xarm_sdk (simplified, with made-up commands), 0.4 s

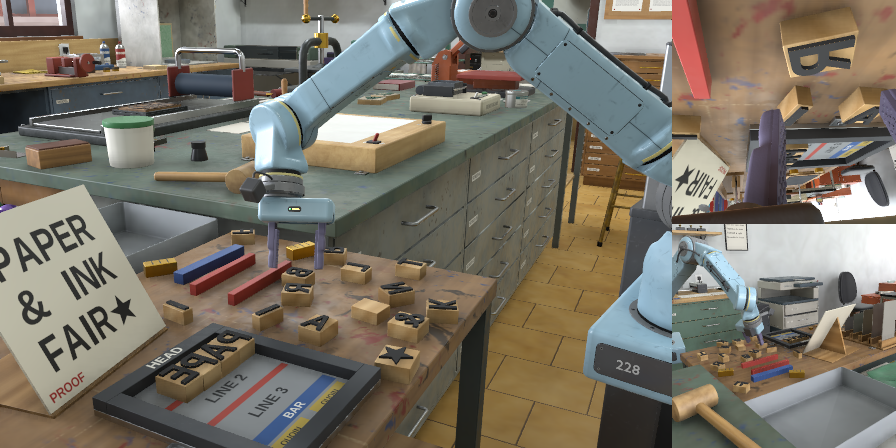R 427 -471 65, 34 23 -91, -55 84 1, 53. Base. Camera 1044 132 388, -74 -60 -30, -63 78 0
arm.set_servo_cartesian([426.9, -470.7, 64.7, 179.4, 24.1, -147.2])
arm.set_gripper_position(627)
base.move(0.0, 0.0, 0.0)

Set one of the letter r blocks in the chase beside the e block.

arm.set_servo_cartesian([423.6, -472.8, 62.6, 179.4, 24.2, -149.1])
base.move(-0.1, 0.0, 0.0)
